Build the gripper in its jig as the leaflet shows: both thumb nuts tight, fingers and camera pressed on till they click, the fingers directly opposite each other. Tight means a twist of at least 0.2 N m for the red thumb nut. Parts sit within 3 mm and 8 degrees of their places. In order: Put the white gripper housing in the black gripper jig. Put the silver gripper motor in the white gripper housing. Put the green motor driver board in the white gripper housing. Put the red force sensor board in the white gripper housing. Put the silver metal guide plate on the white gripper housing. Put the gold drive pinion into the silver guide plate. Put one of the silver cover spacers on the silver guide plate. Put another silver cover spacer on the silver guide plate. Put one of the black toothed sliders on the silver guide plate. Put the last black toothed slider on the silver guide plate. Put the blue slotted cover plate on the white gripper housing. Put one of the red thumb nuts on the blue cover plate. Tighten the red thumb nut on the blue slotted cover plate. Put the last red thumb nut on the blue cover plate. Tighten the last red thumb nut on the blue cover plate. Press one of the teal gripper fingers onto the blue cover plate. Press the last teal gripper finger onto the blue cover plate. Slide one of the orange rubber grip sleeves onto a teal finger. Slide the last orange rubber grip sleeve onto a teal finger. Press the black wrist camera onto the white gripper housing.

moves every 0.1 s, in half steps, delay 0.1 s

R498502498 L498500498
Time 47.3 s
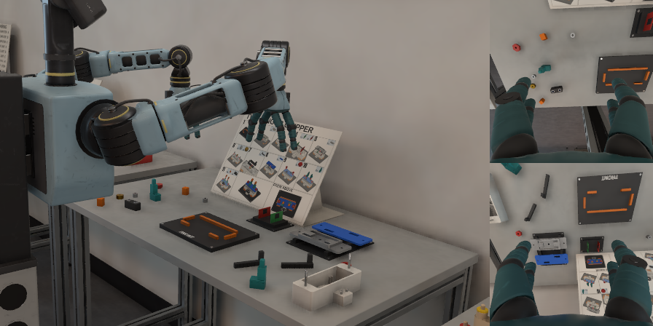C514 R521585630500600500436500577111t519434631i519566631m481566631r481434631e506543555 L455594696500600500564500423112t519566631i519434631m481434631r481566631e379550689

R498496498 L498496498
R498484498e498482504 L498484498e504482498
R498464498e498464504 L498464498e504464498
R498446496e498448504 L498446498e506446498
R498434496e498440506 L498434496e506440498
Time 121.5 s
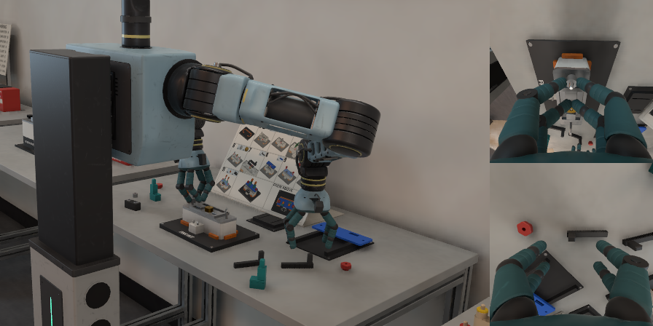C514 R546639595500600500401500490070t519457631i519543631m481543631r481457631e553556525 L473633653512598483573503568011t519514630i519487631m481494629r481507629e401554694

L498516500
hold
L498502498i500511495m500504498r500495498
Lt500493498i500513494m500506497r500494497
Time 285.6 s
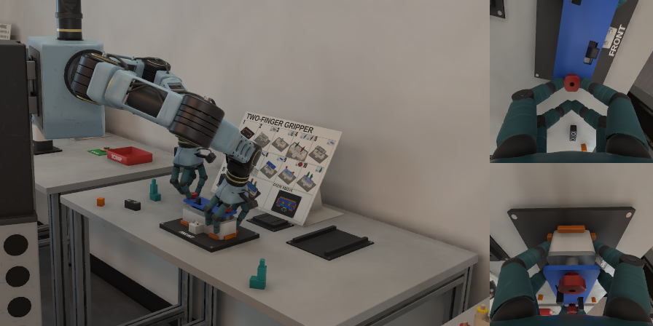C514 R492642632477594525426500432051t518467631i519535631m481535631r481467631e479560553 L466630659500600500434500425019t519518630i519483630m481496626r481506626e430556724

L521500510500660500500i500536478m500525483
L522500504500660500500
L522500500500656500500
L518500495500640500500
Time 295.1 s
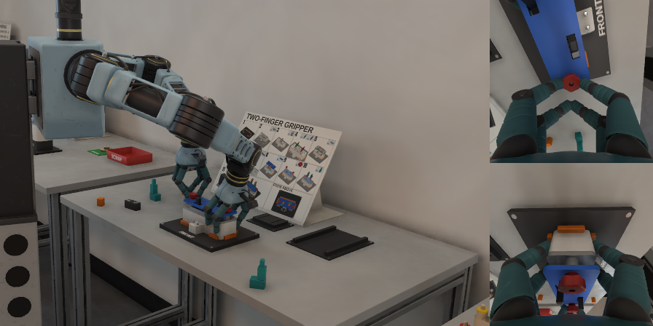C514 R492642632477594525427500432051t519467631i519535631m481535631r481467631e479560553 L468630661500600500404500473019t518517630i519482630m481495626r481505626e431554724

L514500503498600500500t500477490i500535480r500478486
L510500501500568498500t500478490m500522486
Li500534481
Li500533481m500521487r500479487
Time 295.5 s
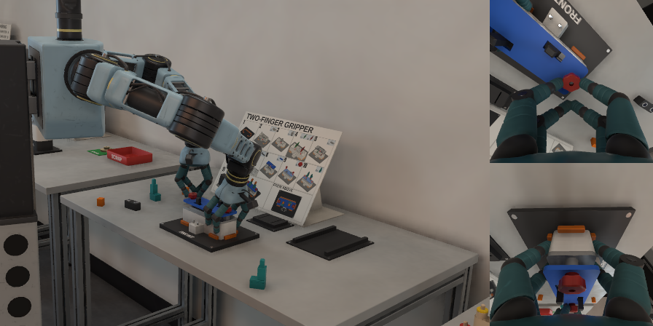C514 R492642632477594525427500432051t519467631i519535631m481535631r481467631e479560553 L470630661500600500401500517019t518517630i519482630m481495627r481505626e431553723

L498500502500504500500
hold
Lt500479491i500533482r500480488
L498500502500496500500t500484494i500525488m500516491r500484491
L494500502500476500500t500494498i500509497m500506497r500494497
L490500503500450500500t500501500i500499500m500499500r500501500
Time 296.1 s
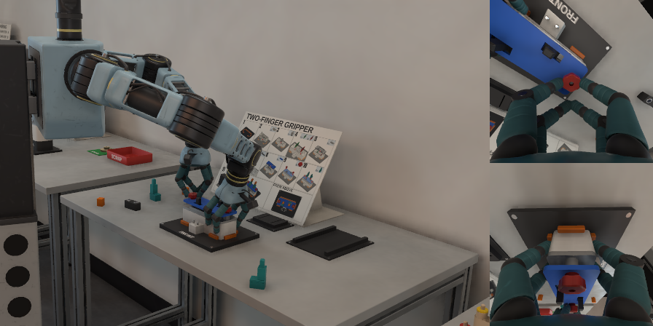C514 R492642632477594525427500432051t519467631i519535631m481535631r481467631e479560553 L470630661500600500402500519019t519518630i519482630m481495627r481505627e431553723

L484500501500414500500t500503500i500497500m500497500r500503500
L478500498500386500500t500504500i500495500m500495500r500505500
L476502494500366500500t500507500i500493500m500487502r500513502
L477502490500358500500i500495500m500486503r500514503
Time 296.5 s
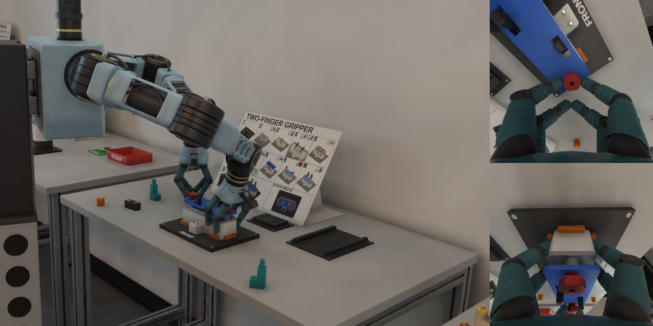C514 R492642632477594525427500432051t519467631i519535631m481535631r481467631e479560553 L469630661500600500402500482026t519521630i519479631m481492627r481508627e431554724

L479502486498354500500t500502500i500498500m500487503r500513503
L481502485500354500500
L485502481500354500500m500495501r500505501
L490500479500354500500t500499501r500503501
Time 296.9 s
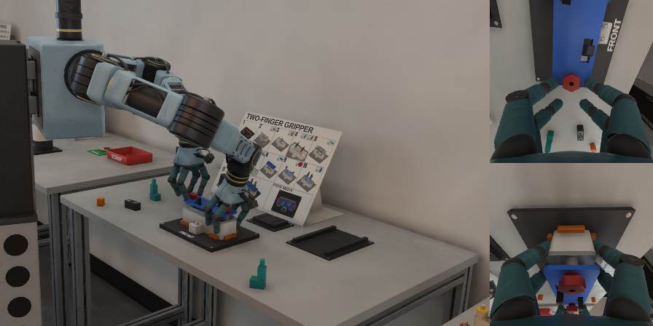C514 R492642632477594525427500432051t519467631i519535631m481535631r481467631e479560553 L466630659500600500449500414034t519525630i519475631m481477630r481523630e430557724

L494500477500354498500t500500501
L498500478500356498500
L501502480500370500500
L503502484500392500500
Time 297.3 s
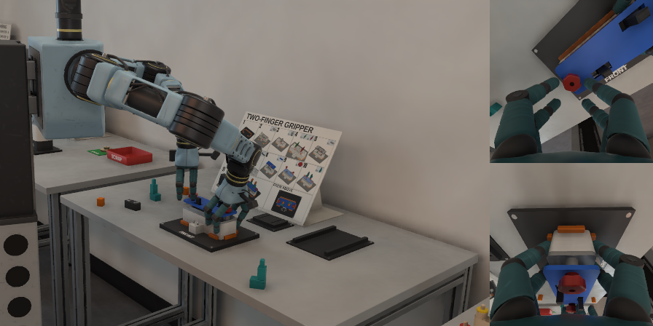C514 R492642632477594525427500432051t519467631i519535631m481535631r481467631e479560553 L465630655500600500515500401034t519525631i519475631m481476631r481525631e431559722

L503502490500428500500
hold
hold
hold
